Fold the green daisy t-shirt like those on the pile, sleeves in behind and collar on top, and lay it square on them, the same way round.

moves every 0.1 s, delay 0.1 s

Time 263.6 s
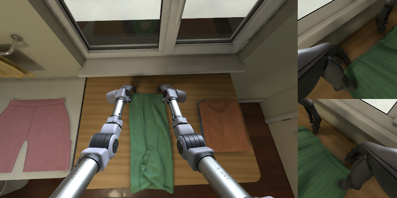C569 R522724346480598497467496594058t516509624i524582625m505583625r486583622l464584610e542639254 L469724346520598498473504404059t516492624i524417626m505417625r486417622l464417610e456637254

R499503498 Lt498496500
hold
Rt498503500 L500502498t498496500
Lt498495500
Lt498495500
R500502498
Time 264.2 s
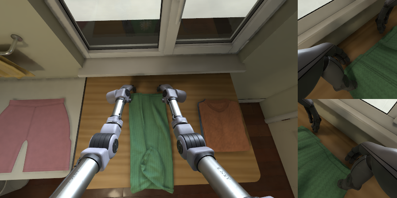C569 R521724346480598497467496594058t515510624i524582625m505583625r486583622l464584610e541639255 L469724346520598498473504404058t516490624i524417626m505417625r486417622l464417610e456637254

Rt498504500 Lt498496500
Lt498496500
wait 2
Rt500502500i500499500r500497500l501497500 L500503498t499498500r500503500l501503500
R500503497t500507500i500496500m500498500r501494500l501494500 L500503497t500492500i500503500m500502500r501506500l501506500
Rt500502500i500498500m500499500r500499500l500499500 L500502496t500498500i500501500m500501500r500501500l500501500
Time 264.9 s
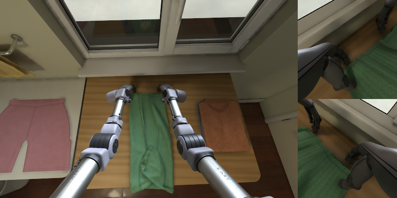C569 R522724346480598497467496594057t515510624i524582625m505583625r486582622l464583610e542639254 L469724346520598498473504404057t515489624i524417626m505417625r486417622l464417610e456637254

R501502496t500505500i500497500m500496500r500498500l500499500 L500502495t500496500i500504500m500504500r500502500l500501500
R501502496t500505500i500496500m500495500r500497500l501497500 L500503496t500495500i500505500m500505500r500503500l501503500
R501503496l501496500 L500503496m500505500l501504500
R500502496t499505500i500495500m500495500r500495500l501496500 L499502496t500496500i500505500m500505500r500505500l501504500
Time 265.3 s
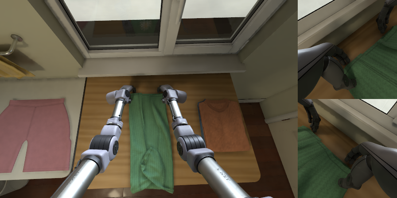C569 R522724345480598497467496594051t516513624i523579625m505579625r486578622l465579610e542640253 L469724345520598499473504404050t515486624i523421626m505421625r486421622l465421610e456638253

R500502496m500496500l501497500 L500503496t500496500m500504500
R500503496t499504500i500496500m500495500r500496500l501496500 L500503496t500496500i500505500m500505500r500505500l501504500
R501503496t500504500i500497500m500496500 L500503496t500496500
Rt500505500i500496500m500495500r500495500l501496500 L500503495t500496500i500505500m500505500r500505500l501504500
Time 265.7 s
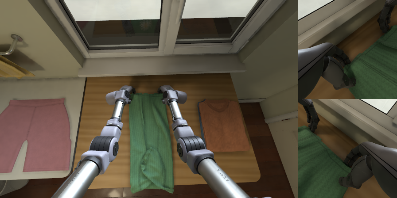C569 R522724345480598497467496594042t515516624i523574625m505574625r487573622l466574610e542641252 L469724344520598499473504404041t515483624i523426626m505426625r487426622l466425610e456639251

R501503496i500496500 L500503495t500496500l501503500
R500503496t499504500i500496500m500495500r500495500l501496500 L500503496t499496500i500505500m500505500r500504500l501504500
R500503496t499505500i500496500m500497500l501496500 L500503496t500496500l501504500
R500503496t499507500i500496500m500495500r500496500l501495500 L500503496t500496500i500505500m500504500r500504500l501505500
